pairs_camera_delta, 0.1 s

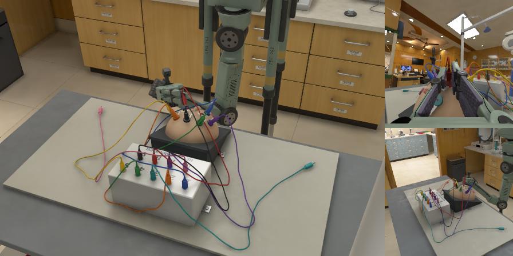R -34 -100 1329, 35 16 -92, -93 22 -31, 11. Base. Camera 896, -2 -79 -62

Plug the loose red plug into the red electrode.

position x=+1 y=+4 z=-1 rotation rx=+0.7 ry=-0.3 rz=+0.3 grip=-11 | base forward=+0 left=+0 turn_left=+0.0
